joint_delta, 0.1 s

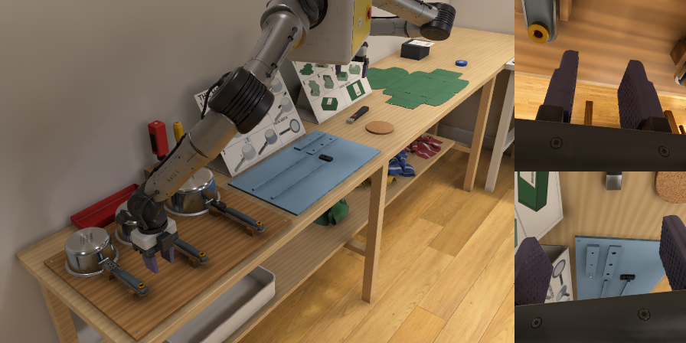R joints -67 18 46 133 57 -84 -105, 29 -464 182, 1 14 -99, -100 6 0, 94. L joints -32 79 -14 82 84 -43 -27, 239 663 83, 0 1 -100, -34 -94 -1, 37. Torso joints 591. Base. Camera -350 1415 865, 34 -79 -51, -93 -37 -4

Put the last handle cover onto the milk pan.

L410558496623429575668500 B500500500
